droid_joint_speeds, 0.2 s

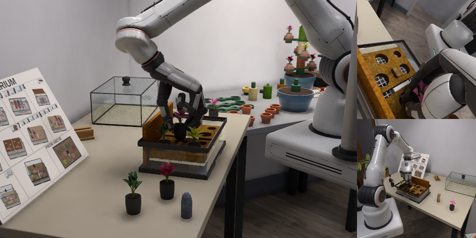R joints -53 31 91 -44 115 134, 367 341 117, 0 0 -100, -46 -89 0, 29, tips 21 40 176, 33 90 178, 9 91 178, -15 61 79, -31 60 72. Torso joints 473. Base. Camera -567 1185 526, 71 -64 -30, -67 -74 0

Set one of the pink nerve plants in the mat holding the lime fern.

[0.01, -0.01, 0.02, 0.01, -0.03, 0.01, 0.89, 0.000, 0.000, 0.000, 0.000, 0.000, 0.000, 0.000, 0.000, 0.000, 0.000, 0.000, 0.000, 0.000, 0.000, 0.000, 0.000, 0.000, 0.000, 0.00]
